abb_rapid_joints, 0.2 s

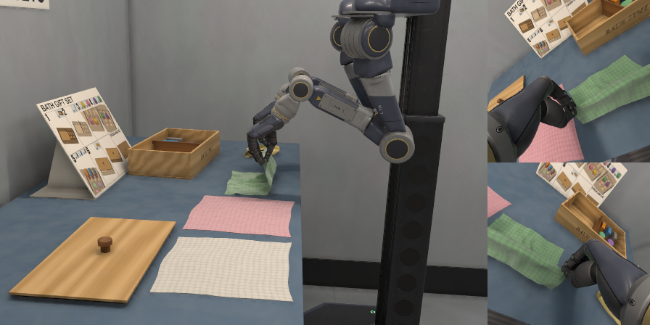R joints 32 -19 -51 128 -18 -81 11, 344 -91 110, -5 8 -100, 100 1 -5, 0, tips 13 43 122, 21 46 124, 2 47 125, -13 47 122, -28 49 109. L joints 28 -20 -36 131 -9 -80 4, 341 132 110, -5 -9 -100, -100 -1 5, 0, tips 17 -35 123, 21 -48 125, 6 -45 124, -13 -47 122, -27 -49 109. Torso joints 635. Base. Camera 262 1563 475, 9 -96 -26, -100 -10 2
T_ROB_R: MoveAbsJ [32.1,-18.8,-50.8,127.9,-17.9,-80.6,11.4], vmax, fine, tool0;
T_ROB_R: g_MoveTo 0.0;
T_ROB_R: Set_thumb [12.8,43.4,121.6];
T_ROB_R: Set_index [21.4,46.1,124.3];
T_ROB_R: Set_middle [2.2,47.2,125.5];
T_ROB_R: Set_ring [-12.6,46.8,121.9];
T_ROB_R: Set_little [-27.9,48.5,109.3];
T_ROB_L: MoveAbsJ [27.6,-19.6,-35.9,130.9,-9.5,-79.9,3.9], vmax, fine, tool0;
T_ROB_L: g_MoveTo 0.0;
T_ROB_L: Set_thumb [16.8,-35.3,123.2];
T_ROB_L: Set_index [21.5,-48.3,124.9];
T_ROB_L: Set_middle [5.8,-44.6,124.1];
T_ROB_L: Set_ring [-12.9,-46.9,121.9];
T_ROB_L: Set_little [-27.2,-49.3,109.5];
Set_torso [635.5];
Set_base [0.0,0.0,0.0];

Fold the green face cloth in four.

T_ROB_R: MoveAbsJ [34.1,-13.5,-53.2,125.1,-15.1,-82.9,13.8], vmax, fine, tool0;
T_ROB_R: Set_thumb [19.6,69.6,107.5];
T_ROB_R: Set_index [18.2,28.1,114.9];
T_ROB_R: Set_middle [5.3,37.7,119.9];
T_ROB_R: Set_little [-27.8,48.5,109.4];
T_ROB_L: MoveAbsJ [28.5,-15.0,-37.0,128.0,-8.2,-81.7,5.5], vmax, fine, tool0;
T_ROB_L: g_MoveTo 0.3;
T_ROB_L: Set_thumb [18.8,-66.3,108.5];
T_ROB_L: Set_index [18.5,-29.4,115.4];
T_ROB_L: Set_middle [4.8,-36.8,119.3];
T_ROB_L: Set_ring [-12.8,-47.5,121.9];
T_ROB_L: Set_little [-27.2,-50.0,109.5];
Set_base [0.0,-0.2,0.0];
